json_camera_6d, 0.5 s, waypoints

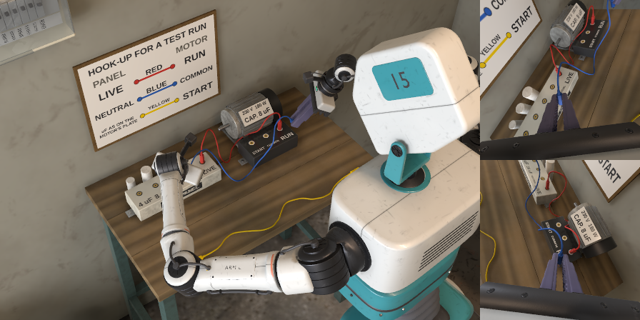R 169 -119 2015, -47 52 72, -5 -83 56, 11. L -148 36 1892, 10 9 99, 93 36 -12, 11. Camera 1545, -2 -67 -74
{"right": {"position": [0.169, -0.119, 2.015], "rotation": [-0.882, -0.227, -0.413, -0.051, -0.826, 0.561], "gripper": 0.011}, "left": {"position": [-0.148, 0.036, 1.892], "rotation": [0.365, -0.930, 0.047, 0.926, 0.357, -0.120], "gripper": 0.011}}

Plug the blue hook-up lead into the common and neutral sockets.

{"right": {"position": [0.097, -0.123, 2.029], "rotation": [-0.564, -0.615, -0.551, 0.187, -0.745, 0.640], "gripper": 0.000}, "left": {"position": [-0.155, -0.007, 1.939], "rotation": [0.048, -0.929, -0.367, 0.996, 0.074, -0.058], "gripper": 0.000}}
